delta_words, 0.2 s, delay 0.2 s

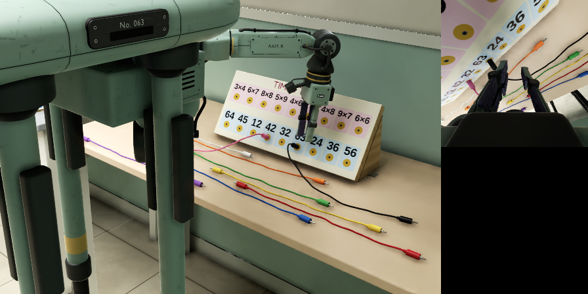R 255 514 1283, -8 100 -1, 15 0 -99, 26. Base. Camera 636, 1 40 92, 100 -3 0

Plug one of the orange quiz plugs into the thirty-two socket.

R right 13 down 14 near 37 tipnear 1 cw 25 tipright 9 B500500500
